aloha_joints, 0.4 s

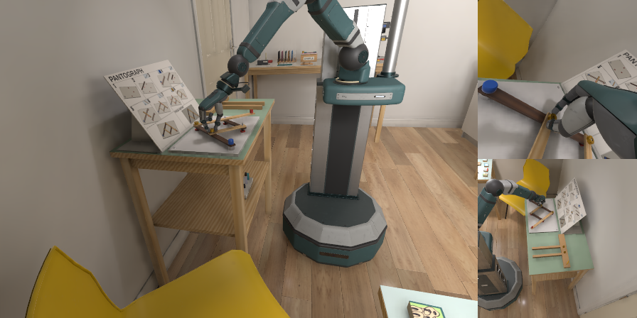R joints 53 38 97 4 0, 456 -503 855, 3 -5 -100, 60 -80 6, 5, tips 14 33 124, 17 60 125, 6 44 70. Torso joints 556. Base. Camera 1284 -164 1174, -85 -25 -46, -25 97 -7
[0.927, 0.669, 1.697, 0.069, -0.004, 0.05, 0.014, 0.033, 0.124, 0.017, 0.060, 0.125, 0.006, 0.044, 0.070, 0.556, 0.000, 0.000, 0.000]

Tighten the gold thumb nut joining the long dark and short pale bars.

[0.927, 0.668, 1.697, 0.069, -0.004, 0.12, 0.015, 0.028, 0.124, 0.017, 0.065, 0.125, 0.006, 0.044, 0.071, 0.556, 0.000, 0.000, 0.000]
